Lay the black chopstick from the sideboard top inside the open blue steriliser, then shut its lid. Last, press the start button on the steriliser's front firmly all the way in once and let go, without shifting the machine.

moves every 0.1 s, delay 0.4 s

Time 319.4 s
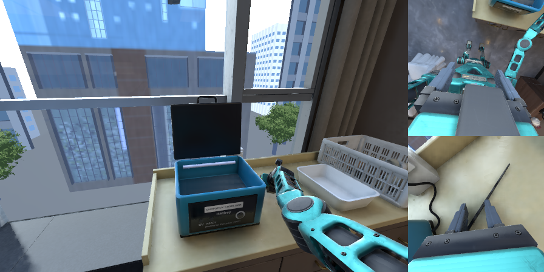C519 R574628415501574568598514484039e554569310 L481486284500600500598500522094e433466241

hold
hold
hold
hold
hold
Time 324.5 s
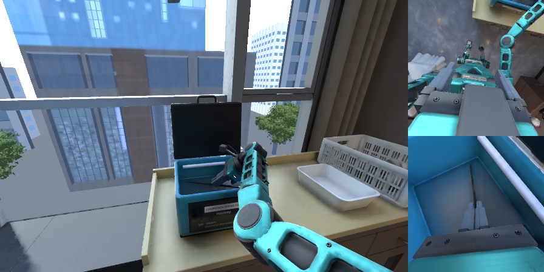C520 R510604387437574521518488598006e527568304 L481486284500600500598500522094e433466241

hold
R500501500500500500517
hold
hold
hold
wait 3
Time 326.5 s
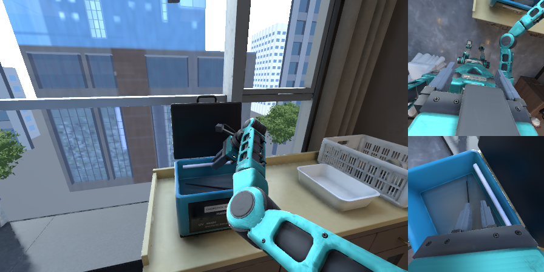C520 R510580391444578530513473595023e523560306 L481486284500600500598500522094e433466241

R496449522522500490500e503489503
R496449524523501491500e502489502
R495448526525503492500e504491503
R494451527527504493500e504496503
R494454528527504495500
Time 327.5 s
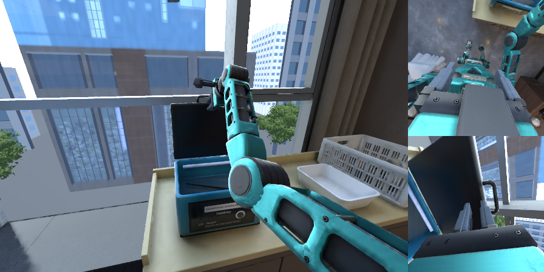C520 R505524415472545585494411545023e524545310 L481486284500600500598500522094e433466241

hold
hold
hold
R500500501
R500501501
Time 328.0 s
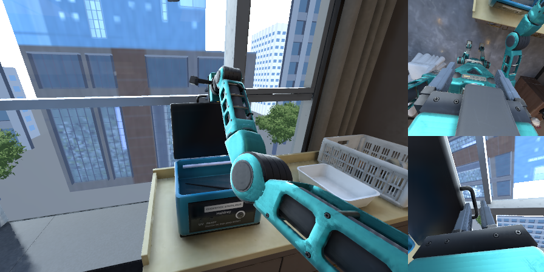C520 R504517421475530592495404529023e525543310 L481486284500600500598500522094e433466241

hold
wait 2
R498503508
R496505517
R496506518
R496505514
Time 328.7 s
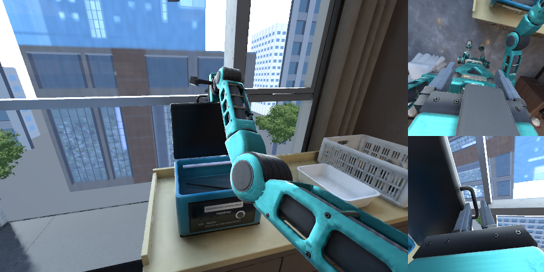C520 R504518421475530592495404529023e525543310 L481486284500600500598500522094e433466241

R498503508
hold
hold
hold
R499500500500500500477
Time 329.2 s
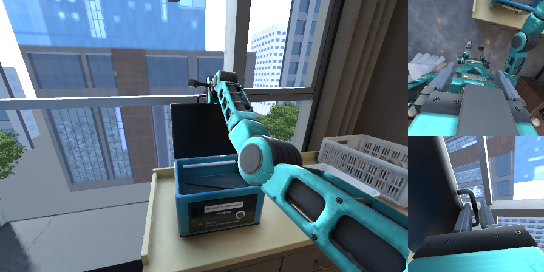C520 R502520428475530592495405529023e529534312 L481486284500600500598500522094e433466241

hold
hold
hold
R500498500501500500500
hold
hold
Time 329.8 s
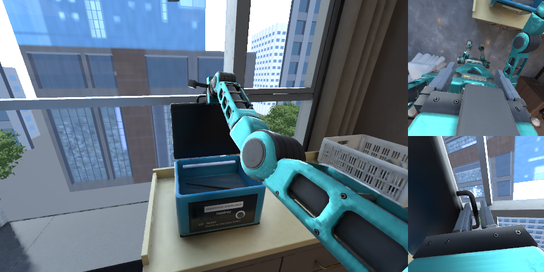C520 R502520429475530592495404529019e529533312 L481486284500600500598500522094e433466241

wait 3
R500496499
hold
hold
R501495497
R502494488500500499500
R504492477499500499500
R507493465497500498500
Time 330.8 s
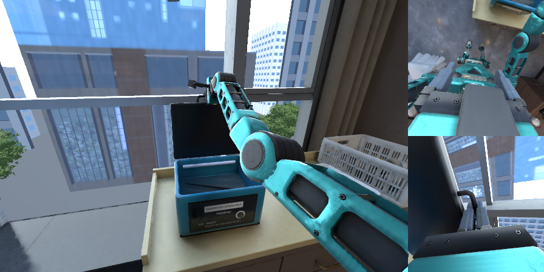C520 R502521429475530592495405529010e529534312 L481486284500600500598500522094e433466241

R510492455496500498500e492535492
R510495449496500498500e503538494
R511498447496501498500e508536494
R510502446496500498500e506532493
R510507446495500498500e503529491
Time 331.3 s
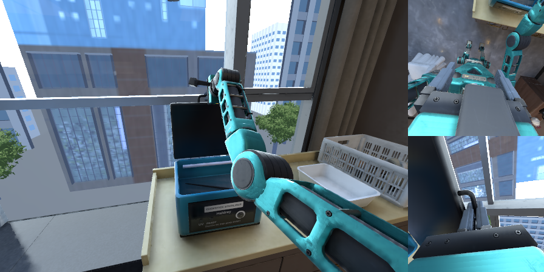C520 R503520420475533591495406533010e524544309 L481486284500600500598500522094e433466240

R509513448494500498500e505528491
R508518449493500498500e508527491
R508523451493500498500e507527489
R508529455492500497500e502528485
R508535459492500497500
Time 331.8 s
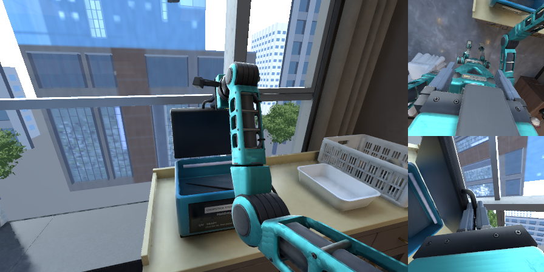C520 R509523393476541588493409540010e526563305 L481486284500600500598500522094e433466240

R508539463492500497500
R507543467492500497500
R507547471491500497500
R506550475491500497500
R506552480491500498500e510532468
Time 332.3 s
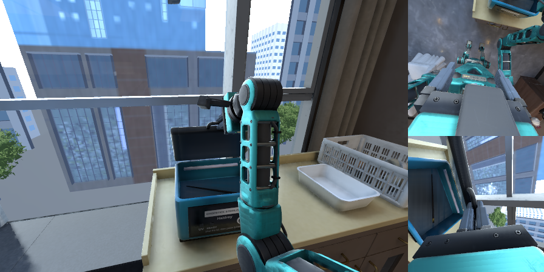C520 R513537368477550583492414550010e528579298 L481486284500600500598500522094e433466241

R505551486492500498500
R504549491492500498500
R503544494492500498500
R501538497493500499500
R500532501495500499500e513510487
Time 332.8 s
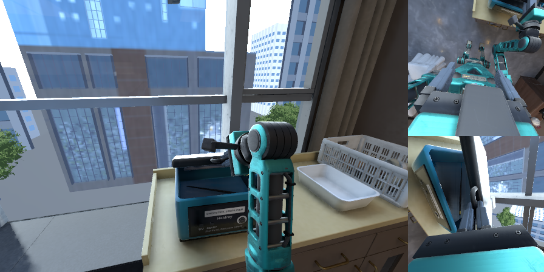C519 R516561352478561576489421561010e530595283 L481486284500600500598500522094e433466241

R500521502496500500500e519508495
R500511503e513503500
R500505503e504501501
hold
hold
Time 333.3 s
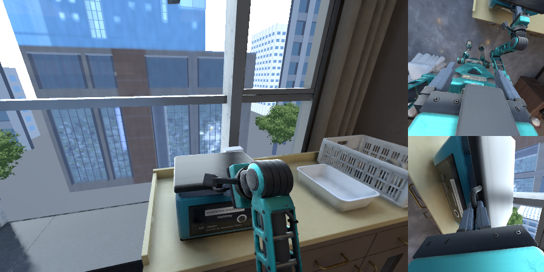C519 R517580347480569570487427567010e535605270 L481486284500600500598500522094e433466241

R500505504499500500518
hold
hold
hold
hold
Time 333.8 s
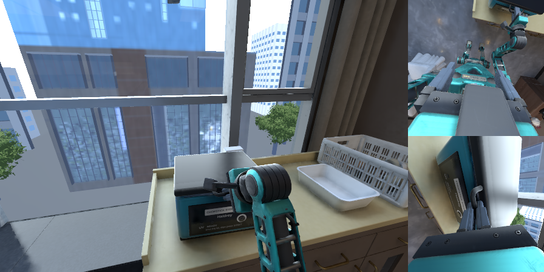C519 R517583347480570569487429569010e539606270 L481486284500600500598500522094e433466241

hold
hold
hold
R502494495
R505489487
R510492477502501500500
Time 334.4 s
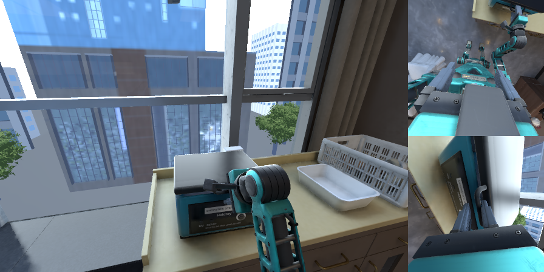C519 R517584347480570568487429569027e539606269 L481486284500600500598500522094e433466241

R515502473504501500500e518512477
R519521482507502500500e531518458
R520538495508502500500e534518441
R517546504508502500500e530511439
R515546509508502500500
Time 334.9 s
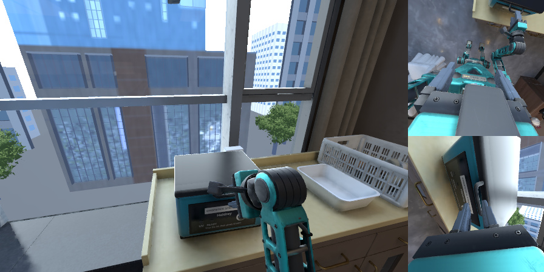C520 R520581340480569570487427568028e539607268 L481486284500600500598500522094e433466241

R514545512507501500500
R512543513506501500500
R509536512504501500500
R505528509503501500500
R503516506e505499496
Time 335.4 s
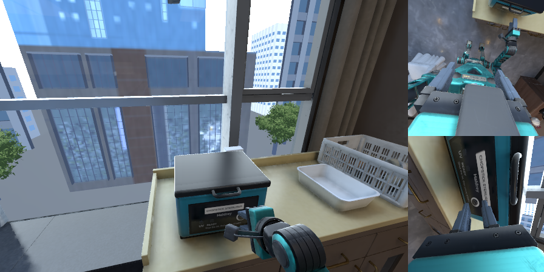C520 R529602339483558580490418557028e555613240 L481486284500600500598500522094e433466241

hold
hold
hold
hold
hold
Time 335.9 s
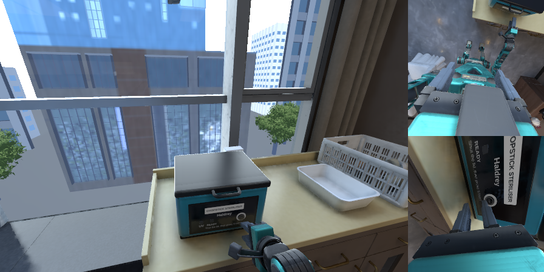C520 R533616344484553583490415552028e559613231 L481486284500600500598500522094e433466241

R500501500
R499502501
hold
R500500500
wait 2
R499500504
R498500509
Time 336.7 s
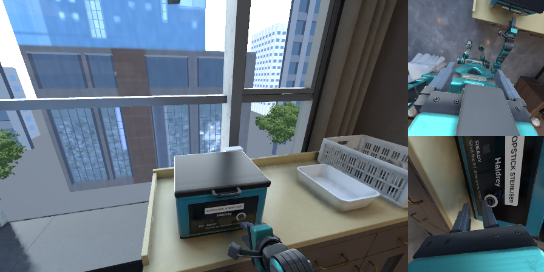C520 R533617344484553583490415552028e560613232 L481486284500600500598500522094e433466241

R498500511
R498500510
R499500508
R499500507
R499500505
hold
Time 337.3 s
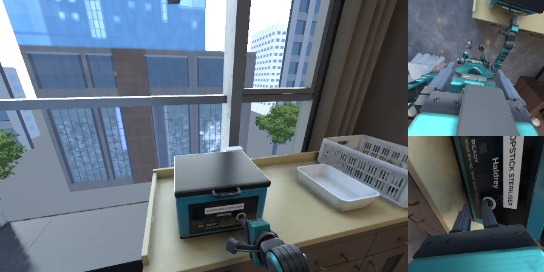C520 R532617348484553583490415552028e559613235 L481486284500600500598500522094e433466241

hold
hold
R502501491
R504502478
R507503467
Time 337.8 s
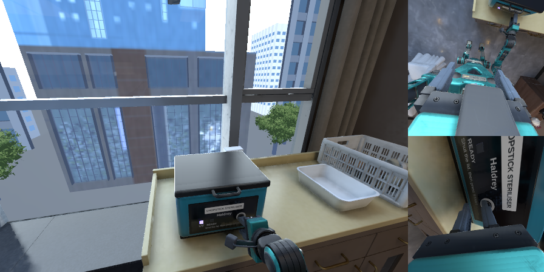C519 R532617350484553583490415552027e558613237 L481486284500600500598500522094e433466241

R508504461e511492458
R508506462e512490458
R507505469e509489465
R504502483e504493481
Re501497494
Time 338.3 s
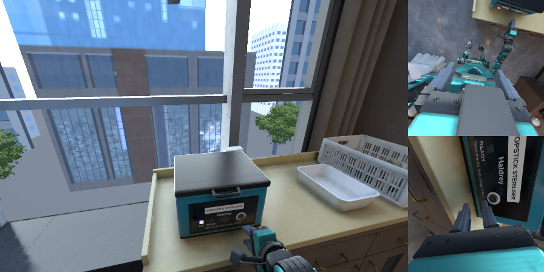C520 R534618339484553583490415552028e560612228 L481486284500600500598500522094e433466241

hold
hold
hold
hold
hold
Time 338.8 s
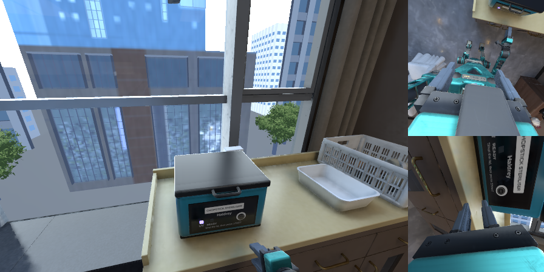C520 R536619328484553583490415552028e564608213 L481486284500600500598500522094e433466241

hold
hold
hold
hold
hold
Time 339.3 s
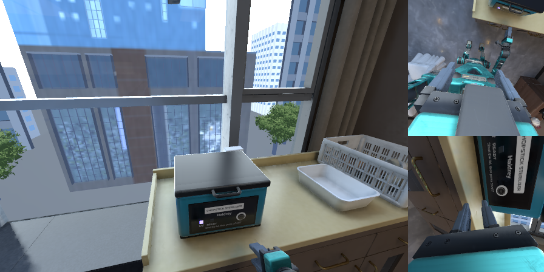C520 R536619328484553583490415552028e563608213 L481486284500600500598500522094e433466241

hold
hold
hold
hold
hold
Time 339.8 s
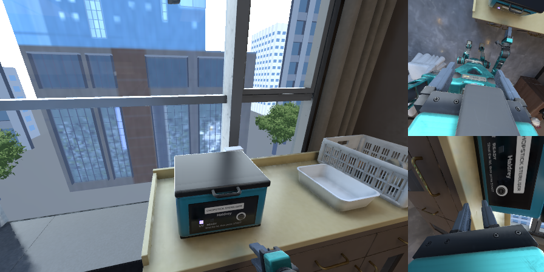C520 R536619328484553583490415552028e563608213 L481486284500600500598500522094e433466241

done
